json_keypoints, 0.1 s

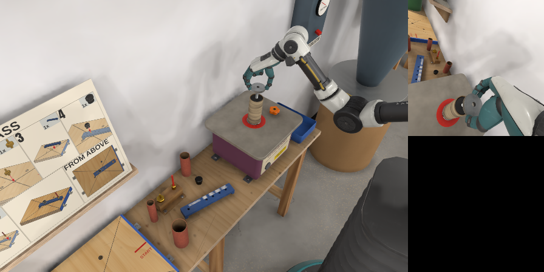R 611 -258 356, 1 0 -100, 91 41 1, 47, tips 16 15 124, 24 77 126, 7 77 125, -10 40 58, -21 40 53. Base. Camera 242 673 1099, 39 -58 -72, -84 -54 -2
{"arm": {"points": [610.5, -258.4, 475.9, 580.6, -271.8, 355.6, 642.0, -244.0, 356.2], "thumb": [15.5, 14.8, 124.3], "index": [23.9, 77.2, 125.6], "middle": [6.5, 77.2, 125.3], "ring": [-9.7, 40.4, 58.1], "little": [-21.5, 40.2, 52.8]}, "base": [0.0, 0.0, 0.000]}

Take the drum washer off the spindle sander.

{"arm": {"points": [629.6, -298.5, 475.7, 605.9, -307.7, 355.5, 654.9, -287.8, 356.0], "thumb": [16.5, 32.8, 121.3], "index": [22.9, 68.1, 124.0], "middle": [6.5, 67.8, 123.2], "ring": [-9.8, 40.5, 57.8], "little": [-21.3, 40.9, 52.0]}, "base": [0.1, 0.0, 0.000]}
